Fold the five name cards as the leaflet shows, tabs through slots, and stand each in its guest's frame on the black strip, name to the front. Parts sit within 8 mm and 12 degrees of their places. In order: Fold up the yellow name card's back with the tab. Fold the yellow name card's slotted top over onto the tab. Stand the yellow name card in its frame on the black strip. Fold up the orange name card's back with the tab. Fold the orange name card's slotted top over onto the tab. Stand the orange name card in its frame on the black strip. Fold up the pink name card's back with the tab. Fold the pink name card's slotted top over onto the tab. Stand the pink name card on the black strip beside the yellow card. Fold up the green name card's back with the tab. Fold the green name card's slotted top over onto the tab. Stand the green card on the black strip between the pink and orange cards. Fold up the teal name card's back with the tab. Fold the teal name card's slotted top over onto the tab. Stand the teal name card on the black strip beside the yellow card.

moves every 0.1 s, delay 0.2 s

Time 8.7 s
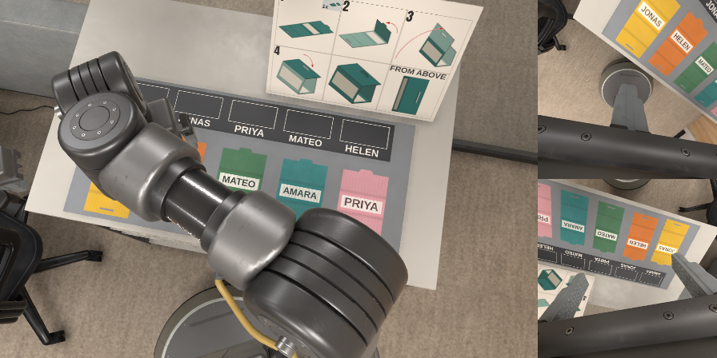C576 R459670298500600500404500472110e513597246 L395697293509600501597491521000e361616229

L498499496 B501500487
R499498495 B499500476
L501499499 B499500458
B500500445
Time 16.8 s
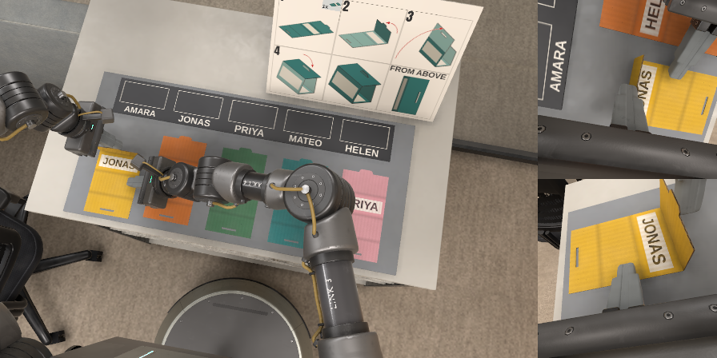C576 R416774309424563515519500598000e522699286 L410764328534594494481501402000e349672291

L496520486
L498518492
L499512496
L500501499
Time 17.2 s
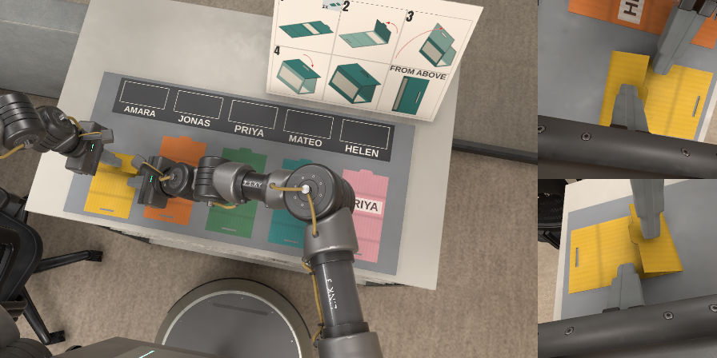C576 R416774310424563515519500598000e522699286 L409772320534594494481500402000e345677287

L500489501
L501477506
R501504500 L502469507
R501499501 L500469496
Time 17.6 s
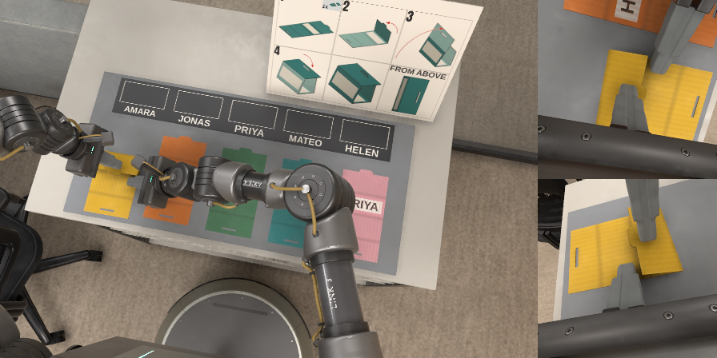C576 R416774310424563515519500598000e522699286 L409771320534594494480500402000e344677287

R502493503 L496476478
R502491507500500499500 L491489463e479493479
R503492510 L490500455
R505495513 L490508450
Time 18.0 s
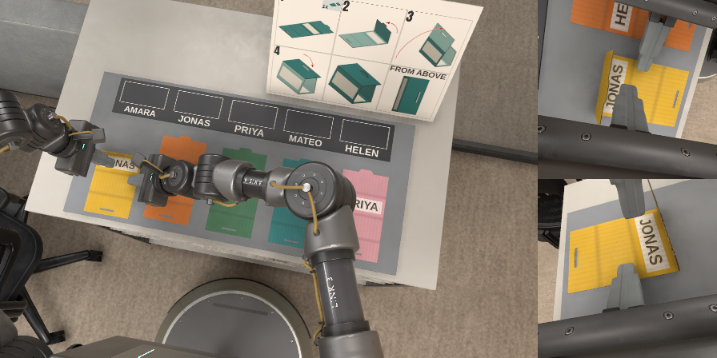C576 R416773311424564514519500598000e522698286 L408760315534594494481500402000e341672284

R507496516 L491511450
R506498513 L492510459
R504499510 L494507470e487515485
R502500505 L497504483
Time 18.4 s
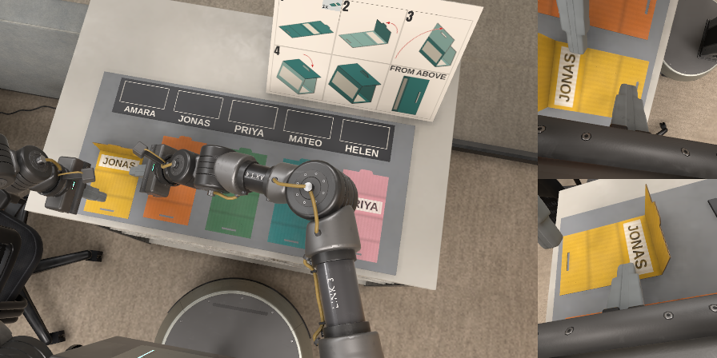C576 R418771316425564515519500598000e522696286 L404763296534594494481501402000e331674274

hold
hold
hold
R499502501 L500507497500499500500
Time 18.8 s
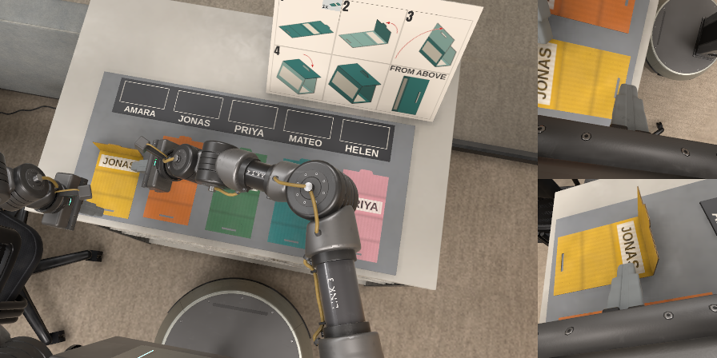C576 R419771318425564514519500598000e523696286 L403764290534594494481500402000e327678269

R498505502 L499514493
R497507503500499500500 L498520491
R498508503 L499522492500499500500
R499509502 L499520495
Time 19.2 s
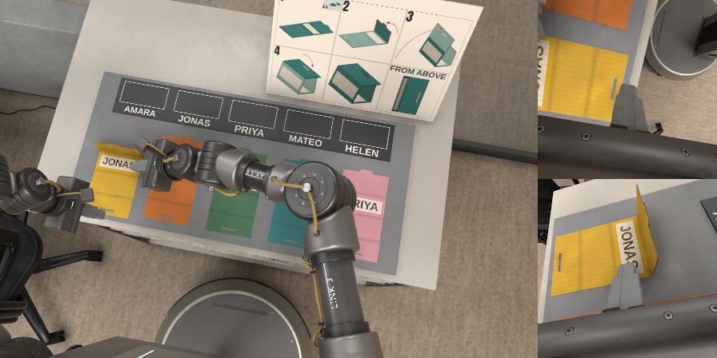C576 R418772318425564514519500598000e522697286 L403768288534594494481500402000e327679269

R499508500 L500514498
R500505500 L500509501
R501505499 L501505502
L501502504
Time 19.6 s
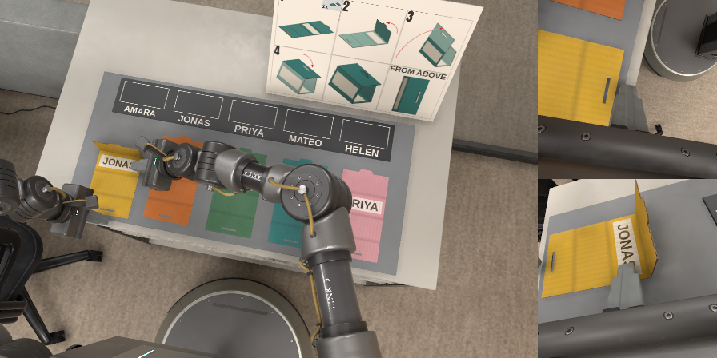C576 R418774319424564514518500598000e520699286 L402775286534594494482500402000e327684270

L501500506
L501499506500500500500
L501497504
L501492502
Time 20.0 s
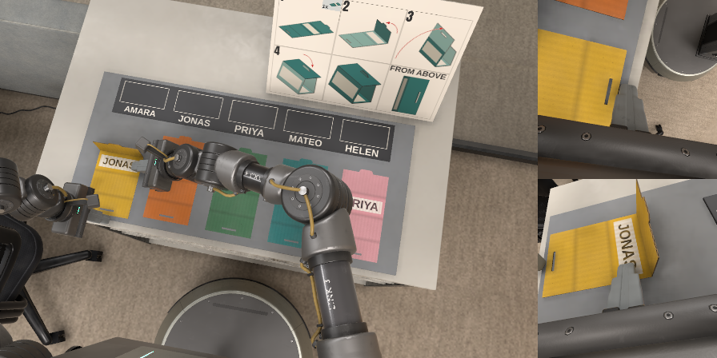C576 R418774319424563514518500598000e521700285 L403775288534594494482500402000e328684271

L501487503
L501482505
L502478508
L503475512e502483501
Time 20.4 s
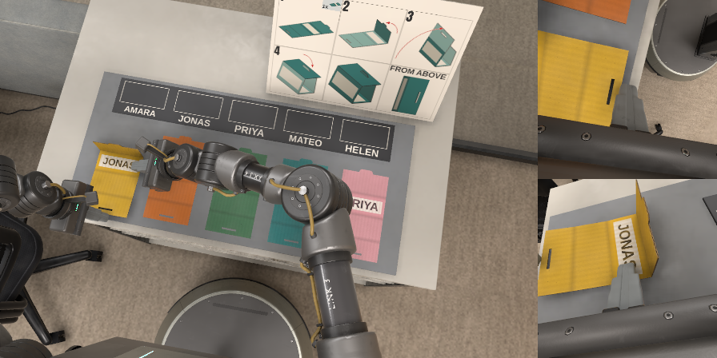C576 R418774319424563514518500598000e521700286 L403772288534594494482500402000e328683271

L503478512e504486502
L501498502e501498500
L498523489e498511498
L498532488e497516499
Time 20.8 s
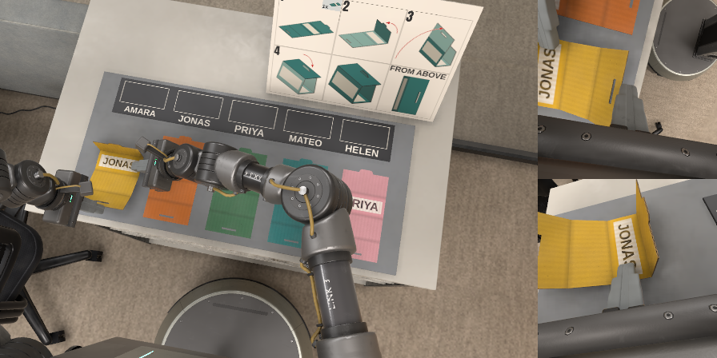C576 R418774319424563514518500598000e521700285 L403763291533594494482500402000e328677271

L498528494
L500516501
L501503504
L502488506
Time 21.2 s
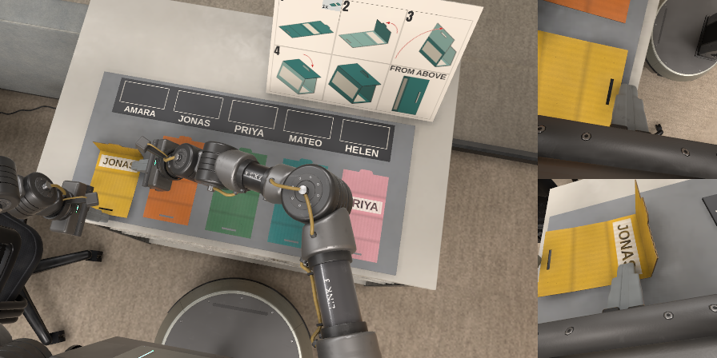C576 R418774319424563514518500598000e521700285 L403774288534594494482500402000e328682271

L502477509
L503470515
L505467521
L506469527
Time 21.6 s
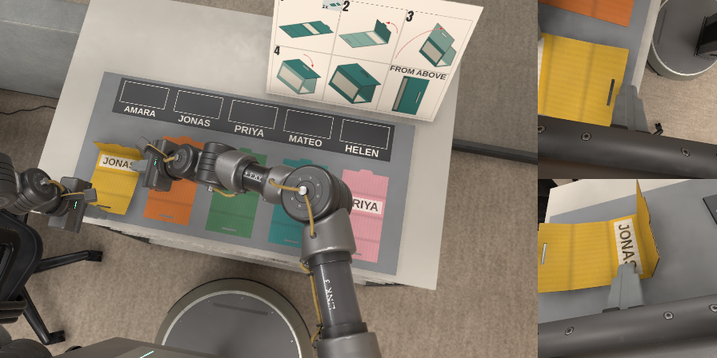C576 R418774319424563514518500598000e521700285 L403769290534594493482500402000e328681271

L507472532
L508478538e517482516
L509483542
L508490542
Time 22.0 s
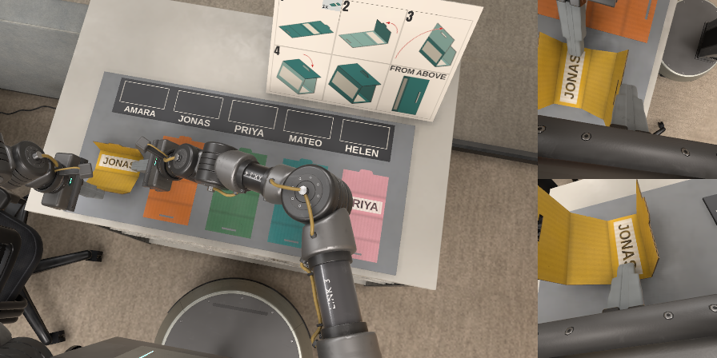C576 R418774319424563514518500598000e521700285 L405757300534594494482500402000e331675273

L507496539
L507501537
L507504536
L506508532
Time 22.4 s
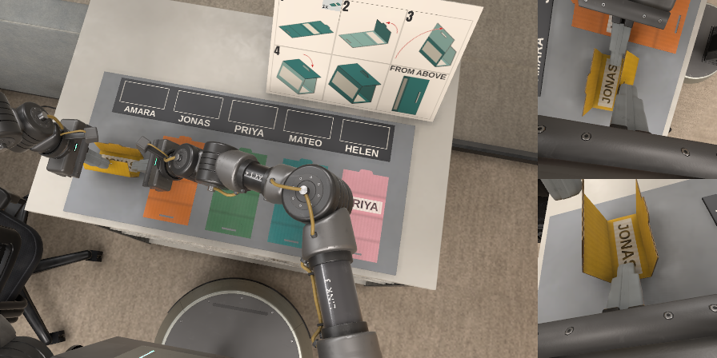C576 R418774319424563514518500598000e521700285 L408753317534594493482500402000e339670281

L505510526
L502507515
L500503506
hold
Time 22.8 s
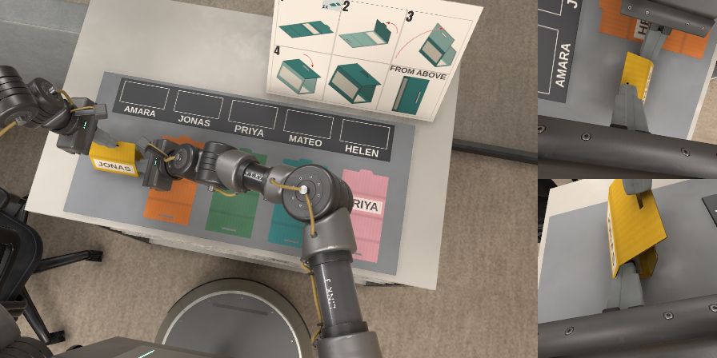C576 R418774319424563514518500598000e521700286 L410756329534594493482500402000e347671288

hold
hold
hold
L500501501
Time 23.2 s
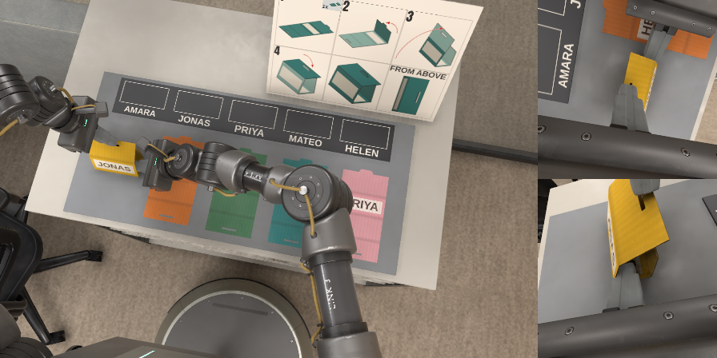C576 R418774319424563514518500598000e521700285 L410756329534594494482500402000e348671289

hold
hold
L500504504
R500505499500501499500 L501507507
L502510509
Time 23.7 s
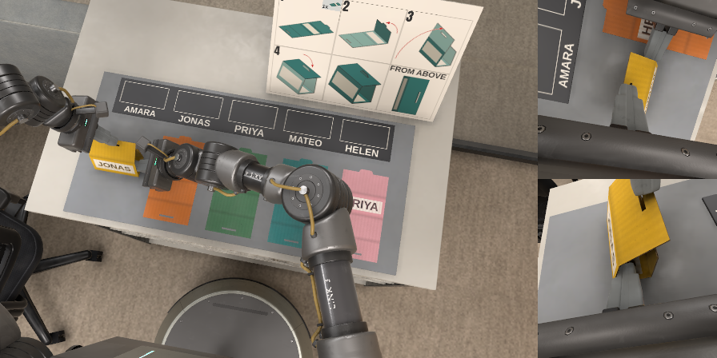C576 R418774319424563514518500598000e521700285 L410756329534594494482500402000e348671289

R500505499501501498500 L502511509
R500505499504504498500 L501508505
R500505499506508497500 L500504501
R500505498505507498500 L499504499
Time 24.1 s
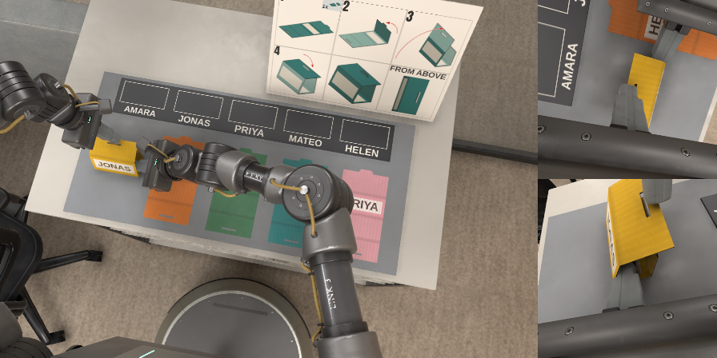C576 R418774320424563516520499598000e521700286 L411760332534594494482500402000e350673291

L500506500
R500505499 L500508501
L500507501
L500506500
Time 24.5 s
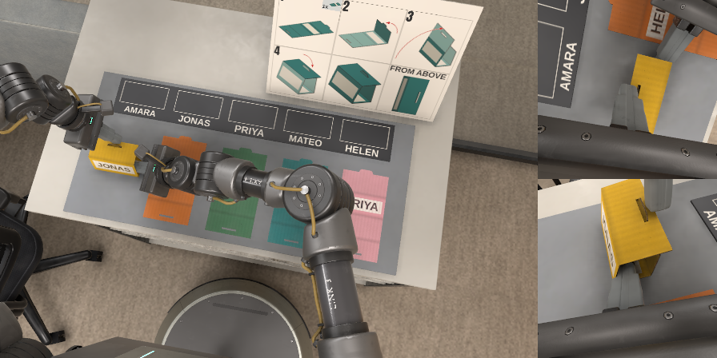C576 R418774319427563526527492596000e521699286 L411761332534594494482500402000e350674291

R500505499499499498500e500505499 L499504500
R500505500495494499500e500508499 L500495500
R500505500491490500500 L500487500
R501505500492492500500 L500487500
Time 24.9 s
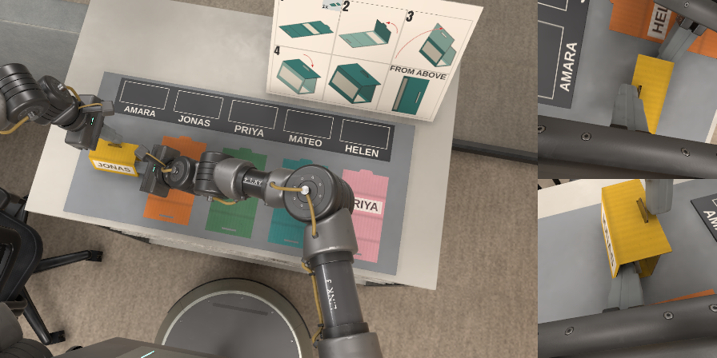C576 R418774319427563526527492596000e521700286 L411762332534594494482500402000e350675292

L500493500
hold
L500500501
hold
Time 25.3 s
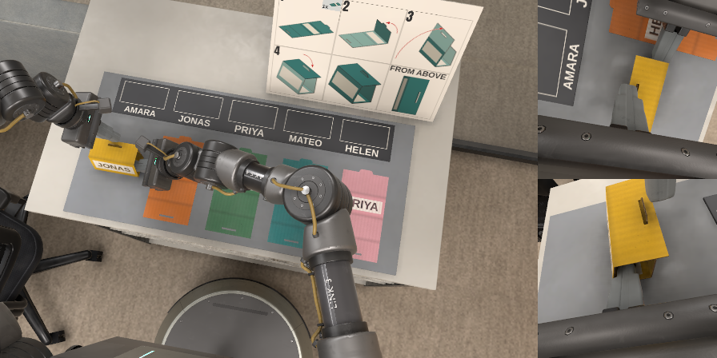C576 R418774319424564513517501598000e521701285 L411758332534594494482500402000e350672291

hold
R503500499500501499500 L500500498500501500540
R506494498 L500500496500501500540
R515486497 L499499492500500500540
R524480495 L499498489500500500540e494496495
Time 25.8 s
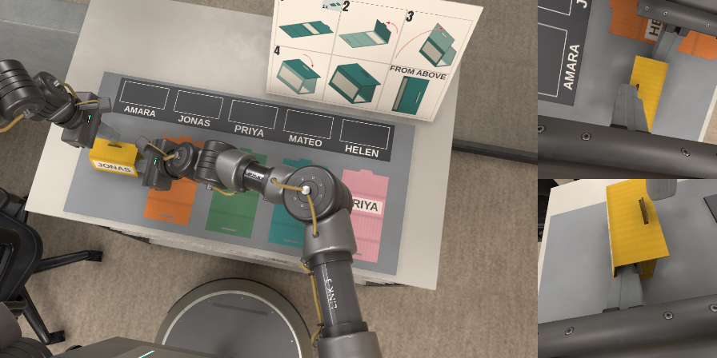C576 R418774319424564513518501598000e522701285 L411758332534594494482500402000e350672291

R526476493 L499498487500500500540
R523475491 L500498487500500500531
R519476490 L499500490
R515479489 L499501493
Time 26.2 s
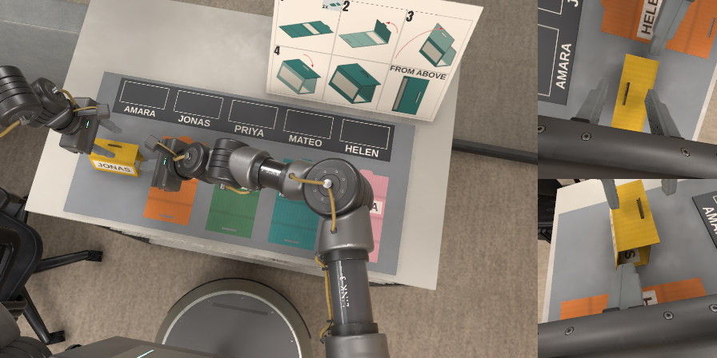C576 R426767317425564514519500598000e531694287 L411758328534594494481500402056e348671289

R511483490 L500506496
R508488493 L500512498
R504493497 L500517500
L500516501
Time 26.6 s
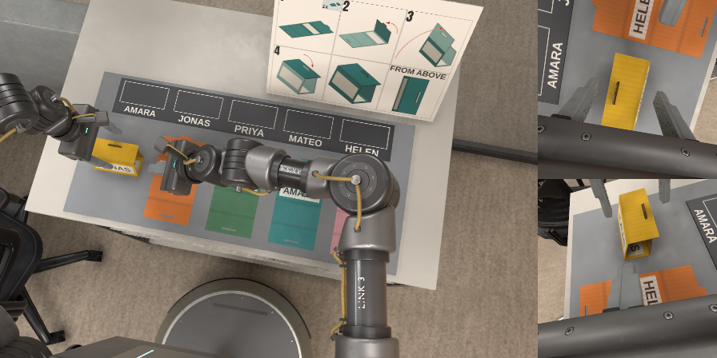C576 R432759313425564514518500598000e540687287 L410758325534594494482500402072e346672288

L500510500
L500503500
hold
L500500499500500500474
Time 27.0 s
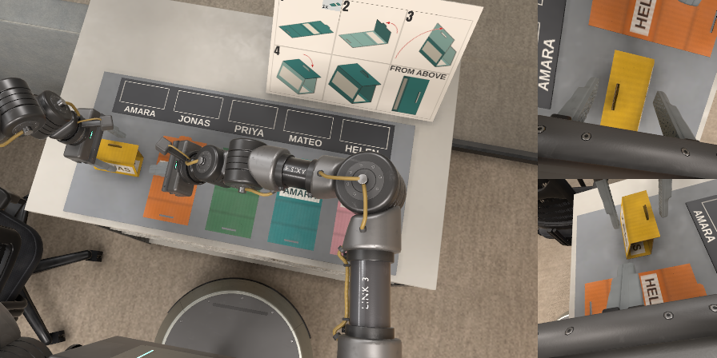C576 R433757313425564514518500598000e541686287 L410764325534594493481500402072e346675289

hold
hold
hold
hold
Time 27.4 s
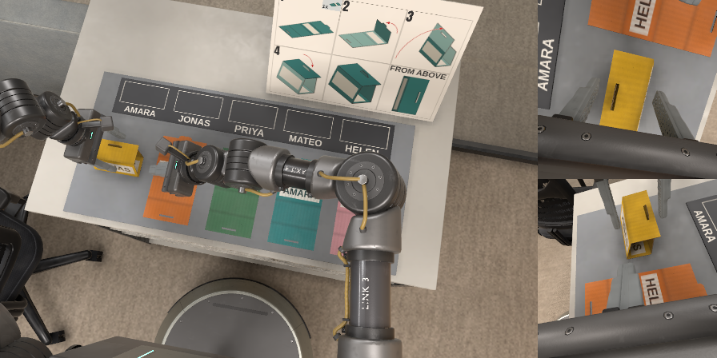C576 R433757313425564514518500598000e541686287 L410764325534594494481500402063e346675289

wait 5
L501499500
hold
hold
hold
R508500497501500500540 L500493499
R517500494501500500540 L501488500
